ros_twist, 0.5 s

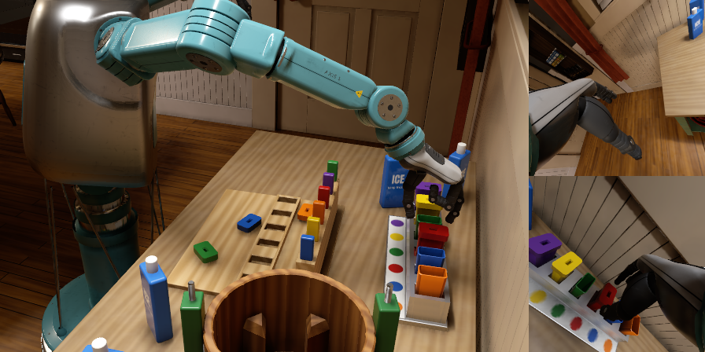R 567 -628 136, 1 -1 -100, 87 -49 1, 33, tips 15 13 124, 15 79 125, 6 45 63. L 398 173 303, 0 0 -100, -100 0 0, 96, tips 15 12 123, 21 -106 124, 4 -106 125. Base. Camera 67 -1277 628, 26 84 -48, 96 -29 0

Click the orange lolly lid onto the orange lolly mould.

right_twist: {linear: {x: -0.056, y: 0.096, z: 0.081}, angular: {x: -0.04, y: 0.03, z: 0.60}}
right_gripper: {position: 0.040}
right_thumb: {thumb_x: 0.000, thumb_y: -0.001, thumb_z: 0.000}
right_index: {index_x: 0.000, index_y: 0.005, index_z: 0.000}
right_middle: {middle_x: 0.000, middle_y: -0.002, middle_z: 0.018}
left_twist: {linear: {x: 0.000, y: 0.000, z: 0.000}, angular: {x: 0.00, y: 0.00, z: 0.00}}
left_gripper: {position: 0.096}
left_thumb: {thumb_x: 0.000, thumb_y: 0.000, thumb_z: 0.000}
left_index: {index_x: 0.000, index_y: 0.000, index_z: 0.000}
left_middle: {middle_x: 0.000, middle_y: 0.000, middle_z: 0.000}
cmd_vel: {linear: {x: 0.000, y: 0.000}, angular: {z: 0.000}}
